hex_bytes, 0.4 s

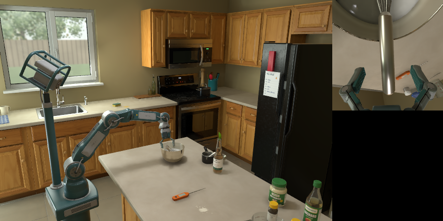R 14 703 1613, 16 93 -33, 97 -22 -13, 70. Base. Camera 1762, 0 27 96, 100 0 0

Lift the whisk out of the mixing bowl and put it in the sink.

801805864800800800009800800800
